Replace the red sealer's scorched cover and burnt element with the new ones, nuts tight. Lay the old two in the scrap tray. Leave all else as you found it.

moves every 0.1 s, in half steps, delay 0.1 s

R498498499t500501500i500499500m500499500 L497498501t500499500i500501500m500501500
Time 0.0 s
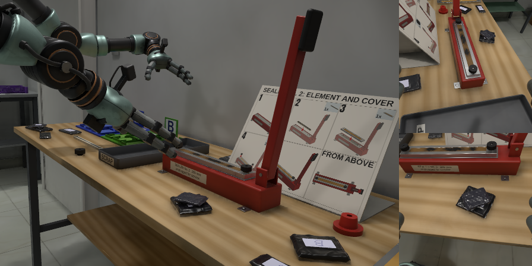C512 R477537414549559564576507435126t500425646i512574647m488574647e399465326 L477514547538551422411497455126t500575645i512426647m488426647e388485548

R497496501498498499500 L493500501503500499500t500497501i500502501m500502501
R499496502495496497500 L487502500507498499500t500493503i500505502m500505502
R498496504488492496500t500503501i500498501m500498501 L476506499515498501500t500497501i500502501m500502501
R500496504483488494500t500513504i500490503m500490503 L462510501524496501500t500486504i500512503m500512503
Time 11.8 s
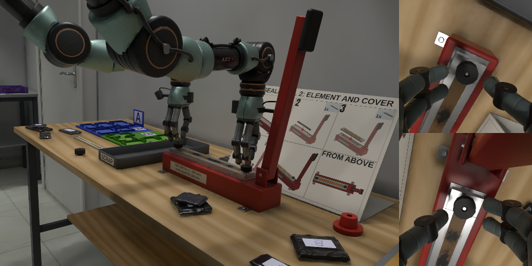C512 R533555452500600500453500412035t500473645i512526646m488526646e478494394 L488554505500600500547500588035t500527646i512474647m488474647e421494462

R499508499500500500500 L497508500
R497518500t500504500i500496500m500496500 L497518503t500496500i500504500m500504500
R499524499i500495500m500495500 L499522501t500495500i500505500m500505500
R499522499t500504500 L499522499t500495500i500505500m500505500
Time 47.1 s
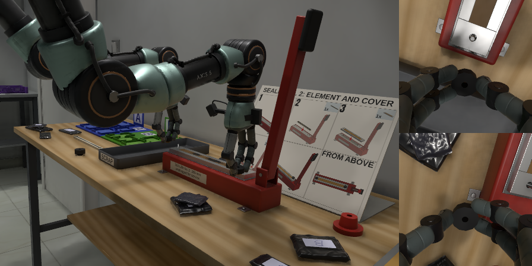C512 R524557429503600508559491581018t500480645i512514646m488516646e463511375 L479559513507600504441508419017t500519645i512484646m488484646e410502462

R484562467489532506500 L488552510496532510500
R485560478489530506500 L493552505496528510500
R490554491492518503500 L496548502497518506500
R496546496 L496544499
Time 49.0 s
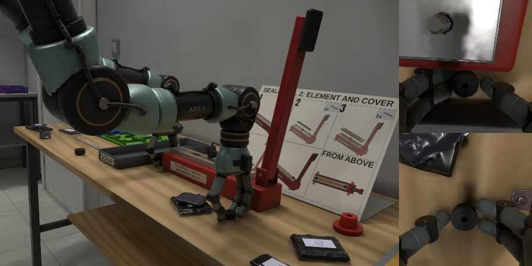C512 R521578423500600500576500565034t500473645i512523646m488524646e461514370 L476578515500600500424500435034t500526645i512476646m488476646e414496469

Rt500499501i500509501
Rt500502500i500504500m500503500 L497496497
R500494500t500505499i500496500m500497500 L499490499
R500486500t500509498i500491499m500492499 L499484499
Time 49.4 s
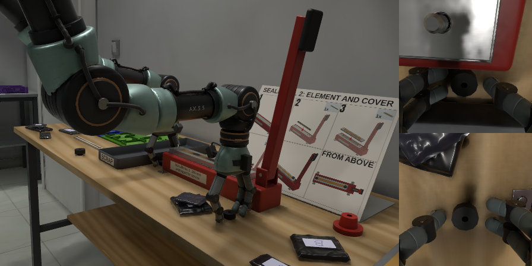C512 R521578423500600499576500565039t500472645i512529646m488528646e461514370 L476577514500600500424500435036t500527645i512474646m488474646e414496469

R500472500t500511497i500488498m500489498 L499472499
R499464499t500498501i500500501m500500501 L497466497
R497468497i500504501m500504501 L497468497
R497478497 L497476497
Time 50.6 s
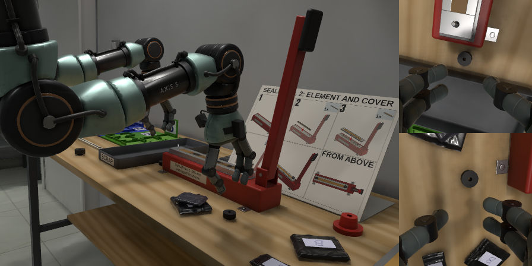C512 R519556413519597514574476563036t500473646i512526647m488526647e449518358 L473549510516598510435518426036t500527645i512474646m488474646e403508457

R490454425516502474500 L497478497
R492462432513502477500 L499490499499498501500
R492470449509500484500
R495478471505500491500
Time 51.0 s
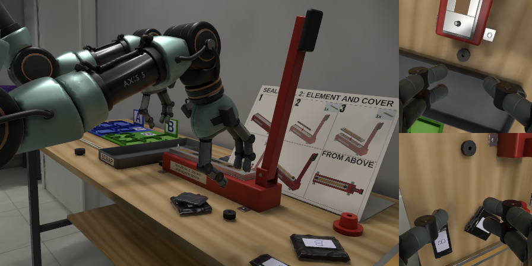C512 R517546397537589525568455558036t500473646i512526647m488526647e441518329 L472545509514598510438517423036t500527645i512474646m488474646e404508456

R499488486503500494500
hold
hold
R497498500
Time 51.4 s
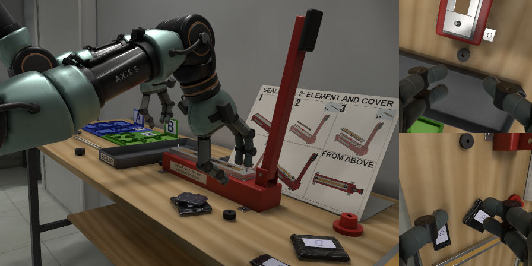C512 R518545395539588526567453558036t500473646i512526647m488526647e442517325 L472545509514598510438517423036t500527645i512474646m488474646e404508456

hold
B501501494
B502503479
B503505462
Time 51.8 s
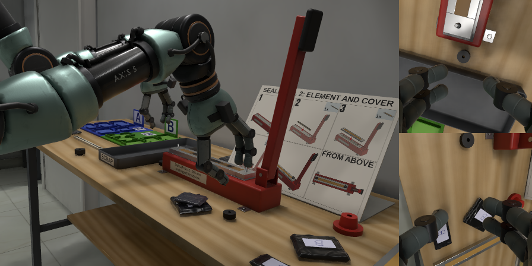C512 R518545394540588526568453557036t500473646i512526647m488526647e441517325 L474545509515598510437517424036t500527645i512474646m488474646e404508456

B505507448
B506508439
B506509436
B506508440
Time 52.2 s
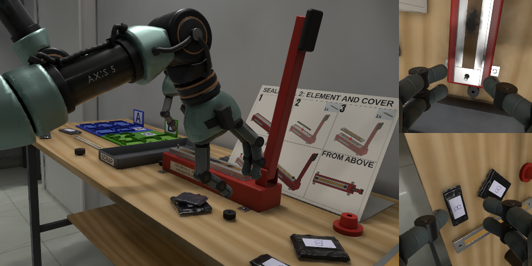C512 R518545378543588519576453545036t500473646i512526647m488526647e433517322 L493545498516598507426517435036t500527645i512474646m488474646e415508457

B505507450
B503505465
B501502483
hold
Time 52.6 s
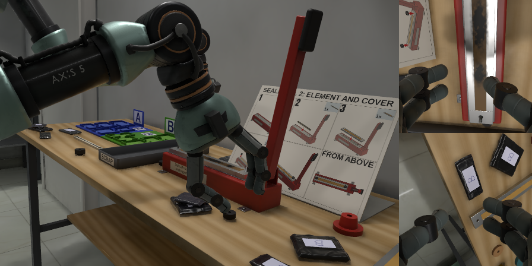C512 R516545364545588513581453535036t500473646i512526647m488526647e423517320 L507545486517598505418517446036t500527645i512474646m488474646e425508456

hold
hold
hold
L502502496500498500500t500503500i500497500m500497500
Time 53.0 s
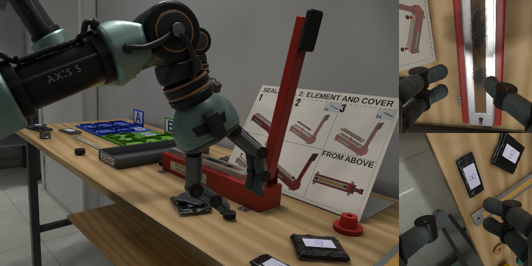C512 R516545364545588513581453535036t500473646i512526647m488526647e423517320 L507545486517598505418517446036t500527645i512474646m488474646e426508456

L507508490499494502500t500505500i500495500m500495500
L513516477497490507500t500509500i500491500m500491500
L516522470494488513500t500504500i500496500m500496500
L514526471492488516500t500506500i500494500m500493500
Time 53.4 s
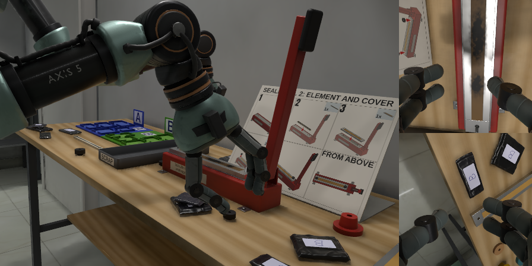C512 R516545364545588513581453535036t500473646i512526647m488526647e423517320 L510549482511599504421511440050t500534645i512467646m488467646e430506454

L509526480494490517500
L502520490495494515500
L500510496496496509500
hold
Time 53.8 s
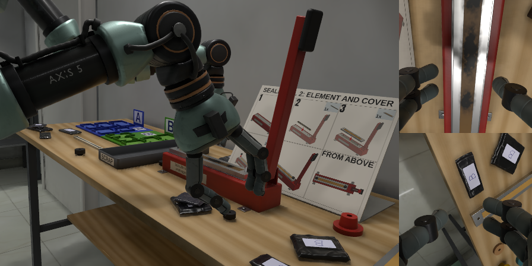C512 R516545364545588513581453535036t500473646i512526647m488526647e423517320 L511553479500600500423500436057t500537645i512464646m488463646e435502455

L497498501500500500500
hold
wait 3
L498500499
hold
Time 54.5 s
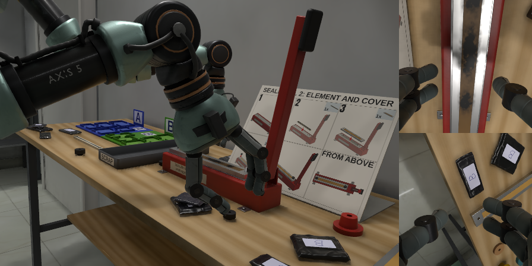C512 R516545364545588513581453535036t500473646i512526647m488526647e423517320 L511553479500600500423500436057t500537645i512464646m488463646e436502455

hold
hold
L498510499
L496522498
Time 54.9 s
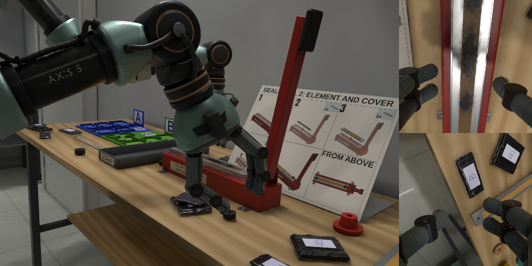C512 R516545364545588513581453535036t500473646i512526647m488526647e423517320 L511554479500600500423500436057t500537645i512464646m488463646e436502455

L495532497
L496534498t500496500i500504500m500504500
L496532498t500495500i500505500m500505500
L497524501
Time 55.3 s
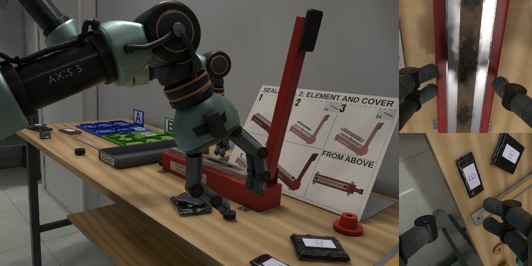C512 R516545364545588513581453535036t500473646i512526647m488526647e423517320 L511561478500600500423500436054t500536645i512465646m488464646e435502455

L497512501t500495500i500505500m500505500
Lt500496500i500505500m500504500
L498498499t500496500m500504500
L498498499t500501500i500505500m500504500
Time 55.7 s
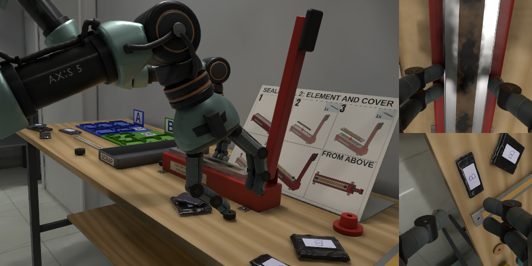C512 R516545364545588513581453535036t500473646i512526647m488526647e423517320 L511563479500600500423500436043t500531645i512471646m488470646e435503455

Li500504500m500504500
Li500499500m500504500
Li500499500m500504500
Lt500496499i500503499
Lt500485496i500512497m500510497
Lt500475492i500520494m500518494
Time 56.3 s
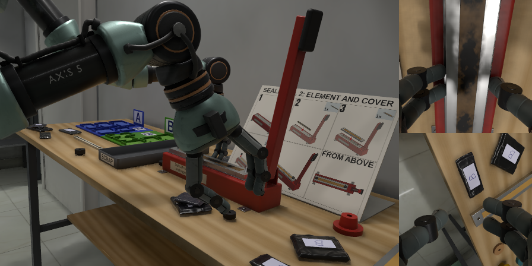C512 R516545364545588513581453535036t500473646i512526647m488526647e423517320 L511564479500600500423500436040t500531645i512473646m488473646e435503455

L498496499t500474491i500521494m500521493
L498488499t500474491
L498476499i500521493m500521493
L497466501
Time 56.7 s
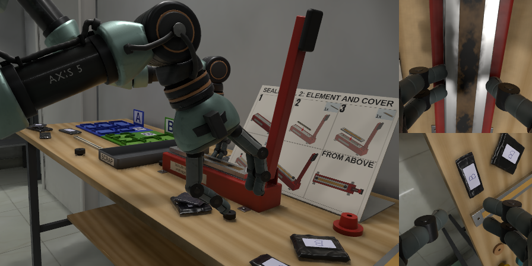C512 R516545364545588513581453535036t500473646i512526647m488526647e423517320 L511562478500600500423500436038t500529645i512474646m488474646e435503455

L497464501
L497466501
L500470500
L500480500
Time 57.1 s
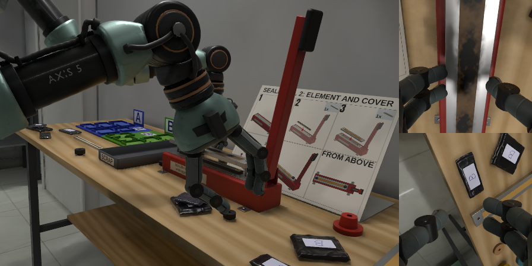C512 R516545364545588513581453535036t500473646i512526647m488526647e423517320 L511555479500600500423500436038t500529645i512474646m488474646e435502455

hold
hold
hold
L494496504501504498500
L491494509502508496500
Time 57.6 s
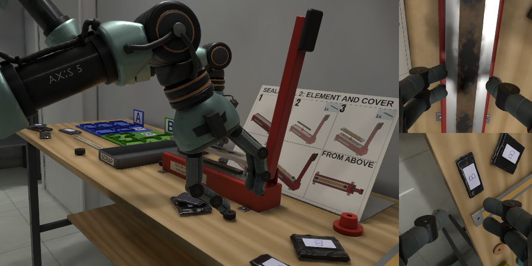C512 R516545364545588513581453535036t500473646i512526647m488526647e423517320 L511554479500600500423500436038t500529645i512474646m488474646e435502455

L486490516506514492500
L483488523508522488500
L477486531510528489500
L472486540510532489500
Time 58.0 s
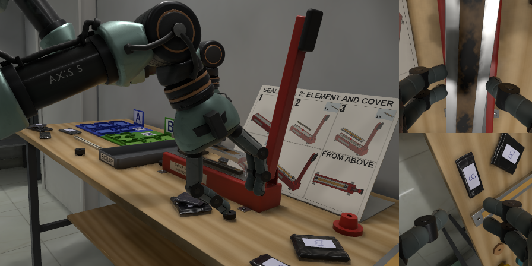C512 R516545364545588513581453535036t500473646i512526647m488526647e423517320 L509553483507600504416508447038t500529645i512474646m488474646e429507455

L470490546511532490500
L469490547512532493500
L466492550511534494500
L464492554512536497500
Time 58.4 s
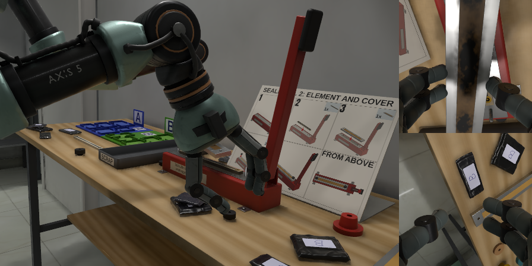C512 R516545364545588513581453535036t500473646i512526647m488526647e423517320 L503551493515598510406518470038t500529645i512474646m488474646e420511460

L461496555512536499500
L460498557512534499500
L459500558513534501500
L459500558511534505500
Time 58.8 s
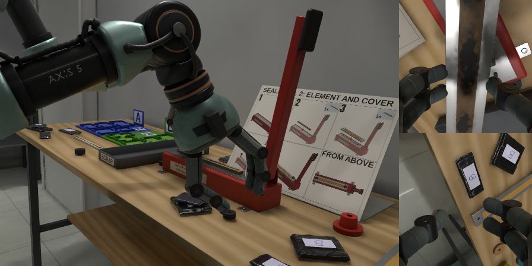C512 R516545364545588513581453535036t500473646i512526647m488526647e423517320 L496551503519597513402520494038t500529645i512474646m488474646e413513466

L459500558510534507500
L459504560510536507500
L460506557509534509500
L460506557507534512500
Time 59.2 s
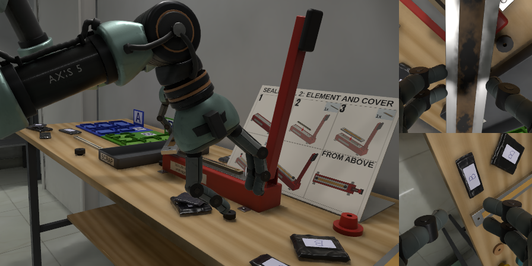C512 R516545364545588513581453535036t500473646i512526647m488526647e423517320 L488552516519597516403515521038t500529645i512474646m488474646e405512477

L461506555505534513500
L462506553505532513500
L465508552505532513500
L466508548504532515500
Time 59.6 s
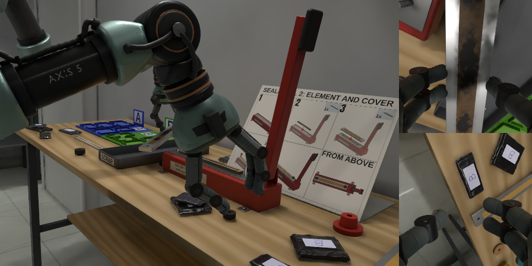C512 R516545364545588513581453535036t500473646i512526647m488526647e423517320 L478555530513598516412504548038t500529645i512474646m488474646e399508488

L468510545500532518500
L470510541500532518500
L471510539499532517500
L475510535498530519500
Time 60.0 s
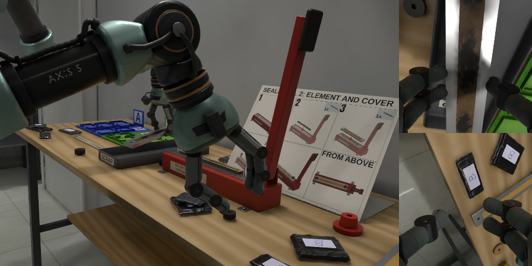C512 R516545364545588513581453535036t500473646i512526647m488526647e423517320 L472557539505599514425494566038t500529645i512474646m488474646e400505493

L477508529497528521500
L484506521496522518500
L490504513497516512500
L492500507498510508500
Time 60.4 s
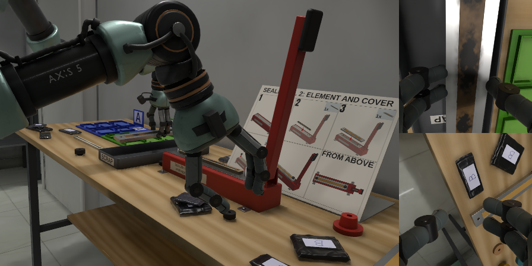C512 R516545364545588513581453535036t500473646i512526647m488526647e423517320 L467560546493599511442487580038t500529645i512474646m488474646e405502496

hold
hold
hold
hold
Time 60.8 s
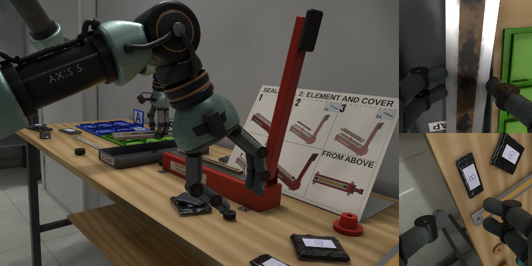C512 R516545364545588513581453535036t500473646i512526647m488526647e423517320 L467561547491599511445486582038t500529645i512474646m488474646e406501496

hold
L499496497
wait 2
L499506497
L499520497
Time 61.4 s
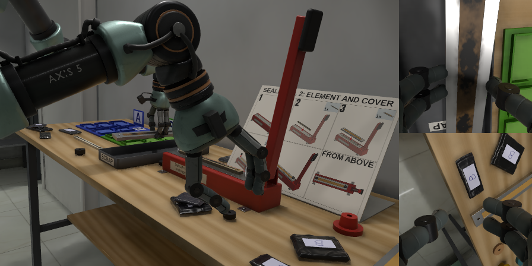C512 R516545364545588513581453535036t500473646i512526647m488526647e423517320 L467561547491599511445486582038t500529645i512474646m488474646e406501496

L499536497
L499548497
L499546497
L499536497
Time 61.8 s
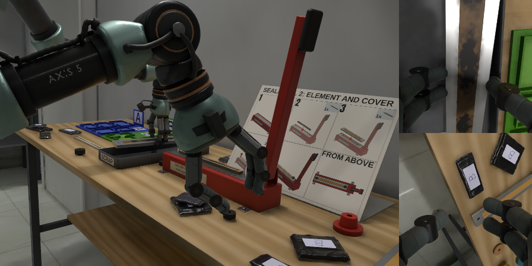C512 R516545364545588513581453535036t500473646i512526647m488526647e423517320 L467570547490599510445486582038t500529645i512474646m488474646e408502494

L499524497
L497518496
hold
L499498497
